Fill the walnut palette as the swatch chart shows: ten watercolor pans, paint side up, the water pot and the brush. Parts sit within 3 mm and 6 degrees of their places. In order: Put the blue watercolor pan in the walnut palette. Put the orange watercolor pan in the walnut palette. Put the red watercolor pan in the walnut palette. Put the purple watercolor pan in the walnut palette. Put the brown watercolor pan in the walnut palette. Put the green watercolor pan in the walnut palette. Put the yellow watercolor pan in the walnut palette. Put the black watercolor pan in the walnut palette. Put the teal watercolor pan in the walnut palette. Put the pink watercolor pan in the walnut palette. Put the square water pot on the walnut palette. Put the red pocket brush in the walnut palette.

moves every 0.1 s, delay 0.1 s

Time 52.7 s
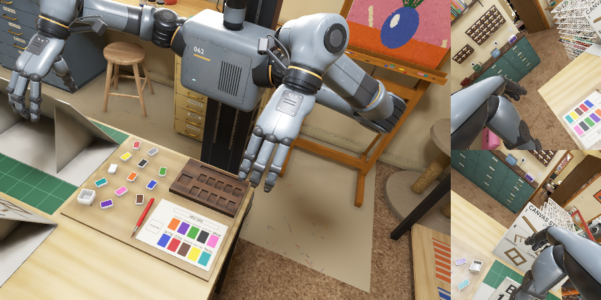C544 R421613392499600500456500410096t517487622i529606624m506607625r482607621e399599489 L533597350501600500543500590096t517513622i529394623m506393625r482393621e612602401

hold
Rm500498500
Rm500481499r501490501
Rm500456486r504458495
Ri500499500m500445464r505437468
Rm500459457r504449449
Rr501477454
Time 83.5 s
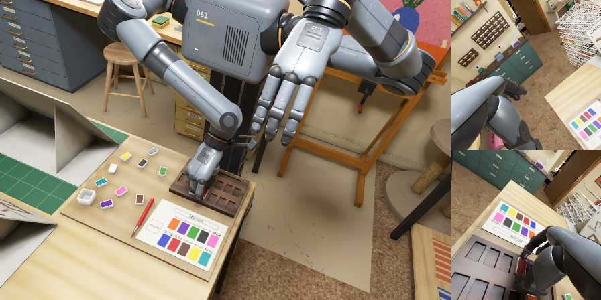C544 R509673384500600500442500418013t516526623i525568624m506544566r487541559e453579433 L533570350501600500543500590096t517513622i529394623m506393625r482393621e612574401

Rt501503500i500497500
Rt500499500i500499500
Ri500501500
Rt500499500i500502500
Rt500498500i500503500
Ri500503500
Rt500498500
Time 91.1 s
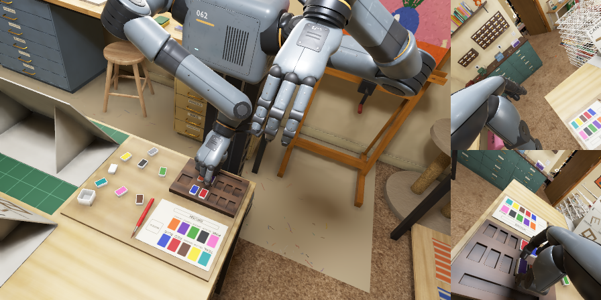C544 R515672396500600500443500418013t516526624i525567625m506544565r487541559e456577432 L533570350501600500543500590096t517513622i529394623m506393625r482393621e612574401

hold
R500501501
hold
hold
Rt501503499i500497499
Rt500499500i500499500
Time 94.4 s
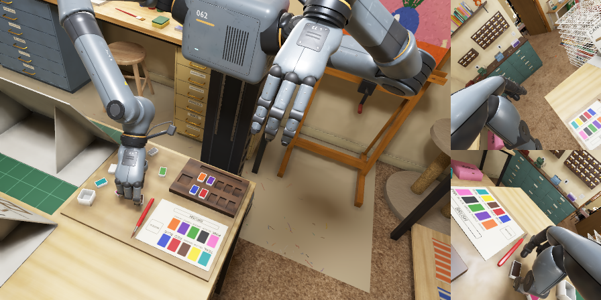C544 R466672378500600500492500400022t517520623i526573625m506544575r487540566e420569452 L533570350501600500543500590096t517513622i529394623m506393625r482393621e612574401

R500507500
R500510500
R500510500
R500507501
hold
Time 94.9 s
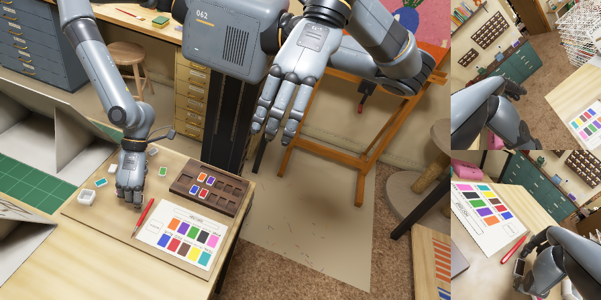C544 R466676378500600500492500400022t517520623i526573625m506544575r487540566e420572451 L533570350501600500543500590096t517513622i529394623m506393625r482393621e612574401

R500500500
hold
Rt500502500i500496500
Rt500505500i499494500
Ri499494500
Rt500504500i499493499
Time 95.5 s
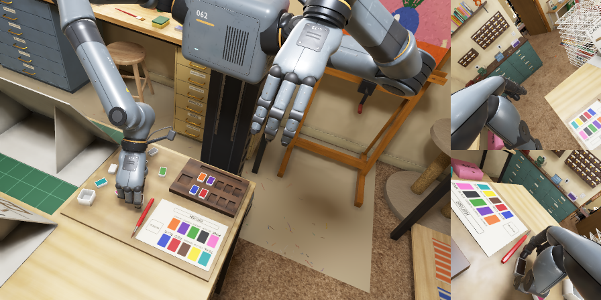C544 R466677378500600500492500400017t517522623i525568625m506544575r487540566e420572451 L533570350501600500543500590096t517513622i529394623m506393625r482393621e612574401

Rt500501500i500496499
Rt500503500i499495499
R500499500t501507498i500494498m500500497r500500497
R502493500
R506487501500502500500t501508498i499493498m500500497r500500497
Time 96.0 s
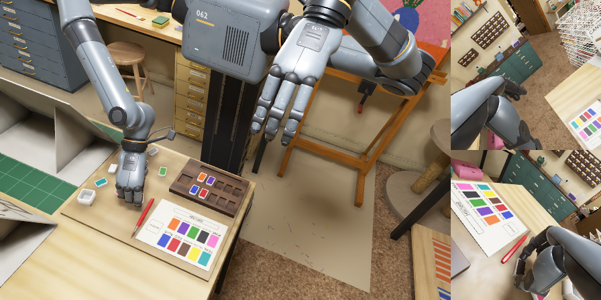C544 R466676378500600500492500400014t517524623i525565625m506544573r487540565e420572451 L533570350501600500543500590096t517513622i529394623m506393625r482393621e612574401

R519484502500506500500t501507499m500500497r500500497
R534485503500510500500m500500497r500500497
R549488502500514500500m500500497r500500497
R558491503501516500500e539501470
R561494503501517500500m500500497r500501498
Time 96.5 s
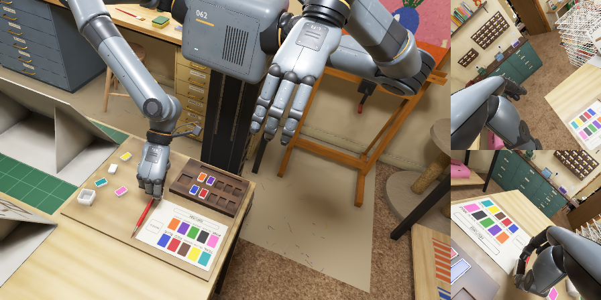C544 R483669379500600500475500403014t516524623i525565625m506544568r487540560e426570446 L533570350501600500543500590096t517513622i529394623m506393625r482393621e612574401

R560497503500518500500
R555500504500516500500
R546503504500513501500
R534506503500510501500
R522507502500507500500
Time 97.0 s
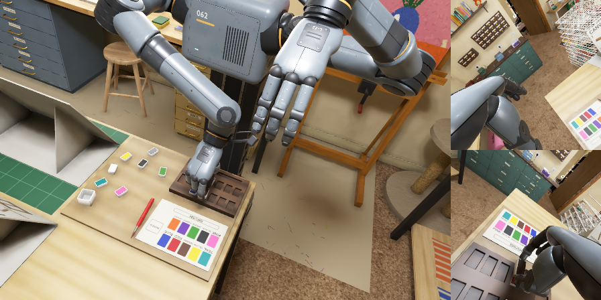C544 R511669381500600500448500414014t516524623i525565625m506544566r487541559e452575433 L533570350501600500543500590096t517513622i529394623m506393625r482393621e612574401

R510504500
hold
hold
hold
R500503500501502499500
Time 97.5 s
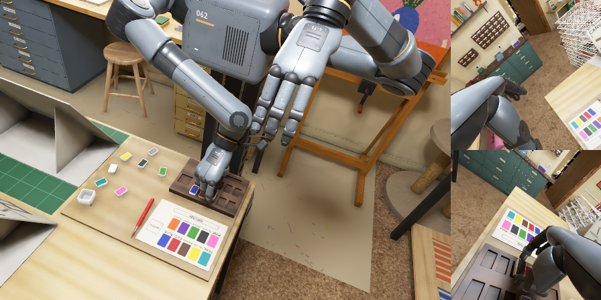C544 R515670382500600500444500417014t516524623i525565625m506544566r487541559e458578432 L533570350501600500543500590096t517513622i529394623m506393625r482393621e612574401

R500505499501504498500
R500505499
R499504500
R499503500
R500502500
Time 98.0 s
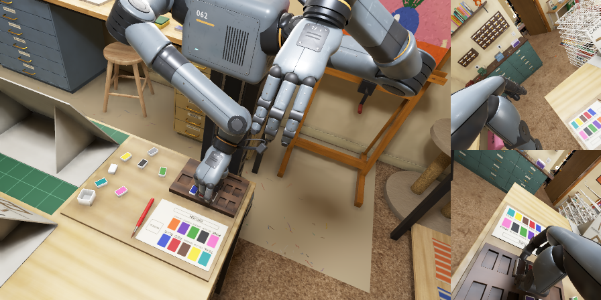C544 R515672381501600501442502419014t516524623i525565625m506544566r487541559e458580432 L533570350501600500543500590096t517513622i529394623m506393625r482393621e612574401

hold
R500501500
hold
hold
R500500500501500500500t502505499i500495499m500501499r500501499
Rt501502500i500498500m500500499r500501500
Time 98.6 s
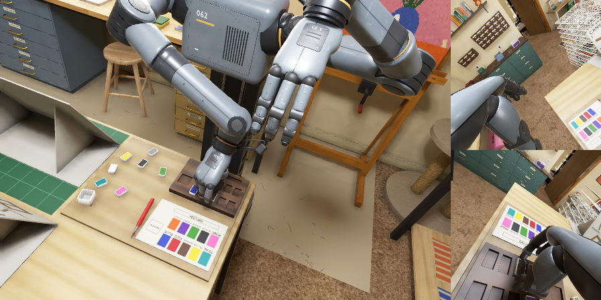C544 R515673381501600501442502419014t516524623i525565625m506544566r487541559e459580431 L533570350501600500543500590096t517513622i529394623m506393625r482393621e612574401

Rt500499500i500501500m500499500r500499500
Rm500499501r500499501
R500501500t499498500i500502500
Rt500498500i500503500
Rt500496500i500505500
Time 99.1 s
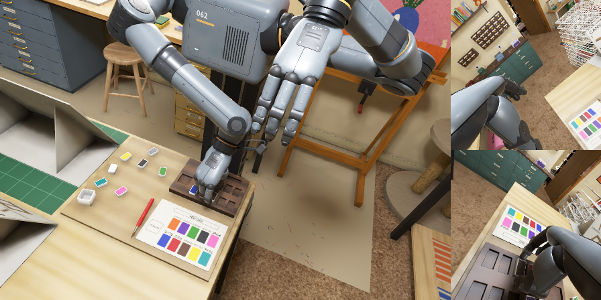C544 R515673381501600502442502419017t516521623i525566625m506543566r487541559e459580431 L533570350501600500543500590096t517513622i529394623m506393625r482393621e612574401

Rt500498500i500506500
Rt500499500
Rt500501500i500504501
R499499501
R495493503500499500500m500500504r500499503
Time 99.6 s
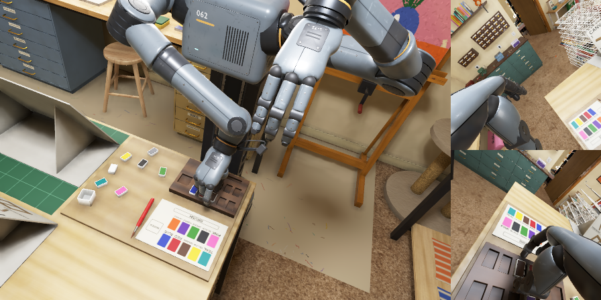C544 R515673381501600502442502419022t516519623i526572625m506543566r487541559e459580431 L533570350501600500543500590096t517513622i529394623m506393625r482393621e612574401

R489487507500497500500m500500506r500499505
R476488516499493500500m500500506r500500506
R461493525499489500500t501500500m500501505r500500504
R452497531499486501500r500500503
R449500533500485501500
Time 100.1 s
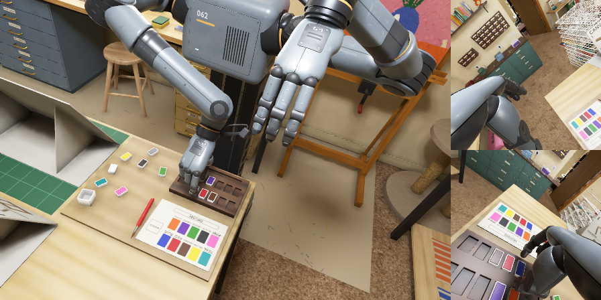C544 R502668389501600500452501412022t517520623i526572625m506544574r487540565e447573435 L533570350500600500543500590096t517513622i529394623m506393625r482393621e612574401

R451503532500486501500
R456506529500488501500
R468508522500491500500
R479509514500494500500
R489506507
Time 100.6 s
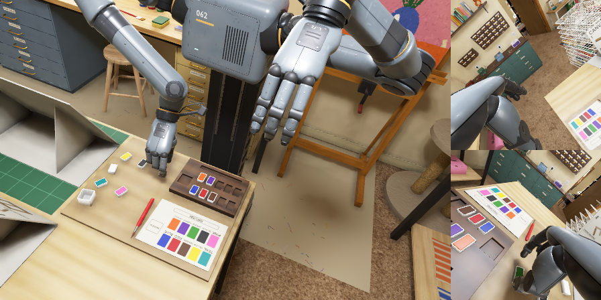C544 R480671403501600500473500404022t517520624i526572625m506544575r487540567e424565450 L533570350501600500543500590096t517513622i529394623m506393625r482393621e612574401

R496502502501499501500
hold
R501500499500500500500
hold
hold
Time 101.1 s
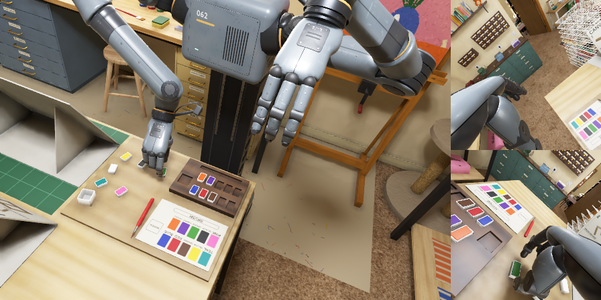C544 R478672404500600500475500403022t517520624i526572625m506544575r487540567e422565452 L533570350501600500543500590096t517513622i529394623m506393625r482393621e612574401

R500503500
R500507500
R500510500
R500511500
R500507500
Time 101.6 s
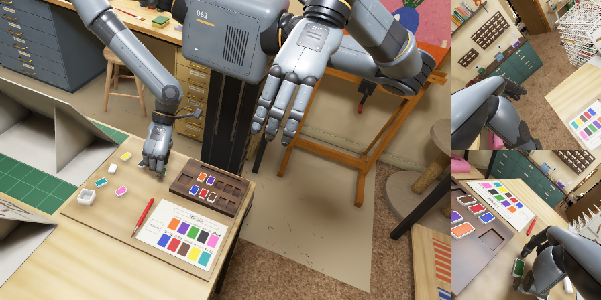C544 R478675404500600500475500403022t517520624i526572625m506544575r487540567e422567451 L533570350501600500543500590096t517513622i529394623m506393625r482393621e612574401

hold
hold
Rt500503500i500496500
Rt500505500i500494500
Ri500493500
Rt500504500i500493500
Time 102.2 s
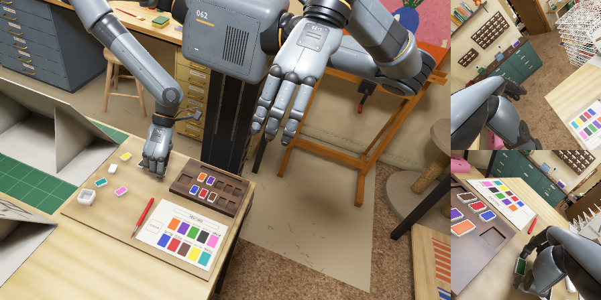C544 R478676404500600500475500403017t517523624i525568625m506544575r487540567e423568450 L533570350501600500543500590096t517513622i529394623m506393625r482393621e612574401

Rt499500500i500497499
Rt500504499i499495498m500500499r500500499
R500499500t501507499i500494498m500500497r500500497
R501494500
R504487499500501500500t501508499i499494499m500500497r500500497
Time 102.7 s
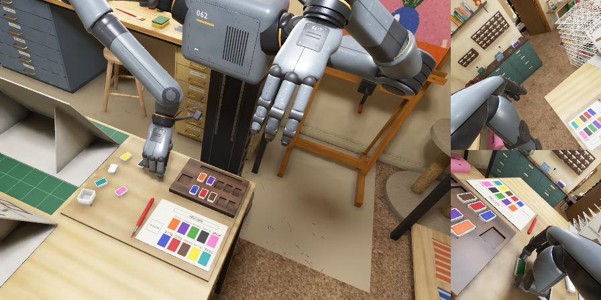C544 R478676404500600500475500403014t516524624i525565625m506544573r487540565e423568450 L533570350501600500543500590096t517513622i529394623m506393625r482393621e612574401

R514483496500504500500m500500497r500500497
R526483492500506500500m500500497r500500497
R540487489500509500500
R549490487500511500500t502506499m500500497r500501497
R553495486500512500500
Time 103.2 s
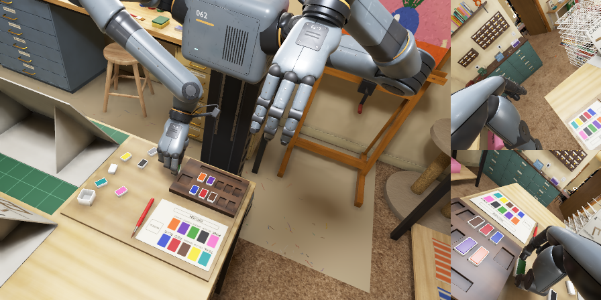C544 R492668401500600500464500407014t516524624i525566625m506544569r487540561e430566445 L533570350501600500543500590096t517513622i529394623m506393625r482393621e612574401

R553498486500512500500
R548501489500510500500i499493498m500500498r500501499
R540503491500509500500
R529506493500507500500
R518507495500504500500
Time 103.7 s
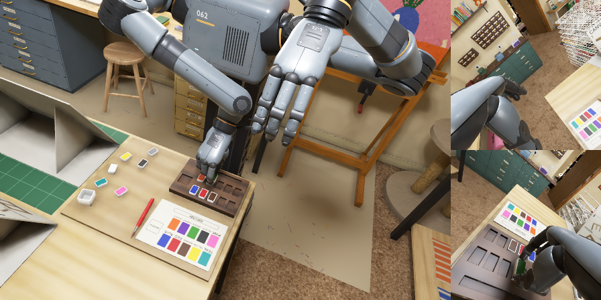C544 R517668395500600500446500416014t517524624i525565625m506544565r487542558e454575433 L533570350501600500543500590096t517513622i529394623m506393625r482393621e612574401

R509505497
R502501499499500499500
hold
R499500501
hold
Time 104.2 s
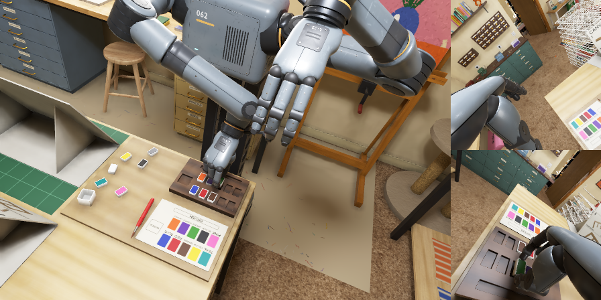C544 R520670394500600500445500417014t517524624i525565625m506544565r487542558e459578432 L533570350501600500543500590096t517513622i529394623m506393625r482393621e612574401

R500502499501501499500
R500504498502502498500
R499505499
R499504500
R500503500
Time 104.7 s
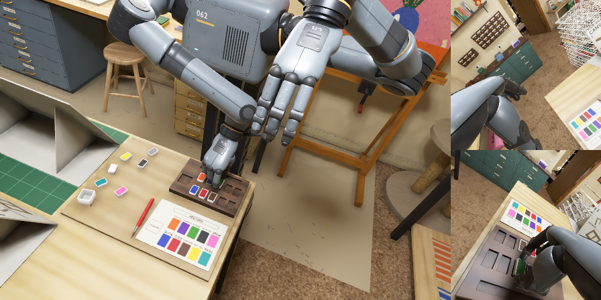C544 R520672394502600502443502418014t517524624i525565625m506544565r487542558e459579431 L533570350501600500543500590096t517513622i529394623m506393625r482393621e612574401

R500503500
R500502500
hold
hold
Rt501503499i500497499
Rt500501500i500501500
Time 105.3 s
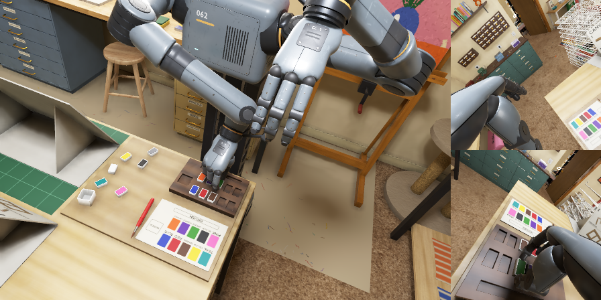C544 R520673393502600501443502418014t517524624i525565625m506544565r487542558e459580431 L533570350501600500543500590096t517513622i529394623m506393625r482393621e612574401

Rt500499500
Rt500499500i500502500
Rt500498500i500503500
Rt500497500i500503500
R500500500500501500500t500496500i501508500m500500504r500499503
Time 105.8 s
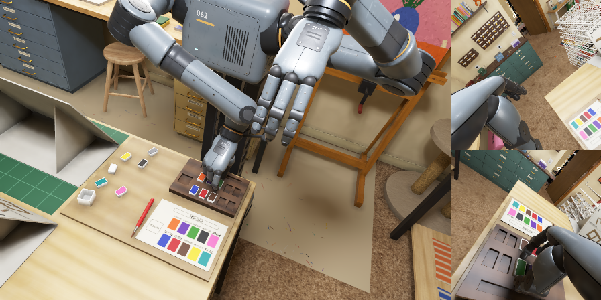C544 R520673394502600501443502418017t517521624i525567625m506544565r487542558e459580431 L533570350501600500543500590096t517513622i529394623m506393625r482393621e612574401

Rt500498500i501508500m500500506r500499505
Rt501500500i501507500m500500506r500499506
Rt500501500m500500505r500499505
R498497501m500500504
R494491502501500501500r500500502
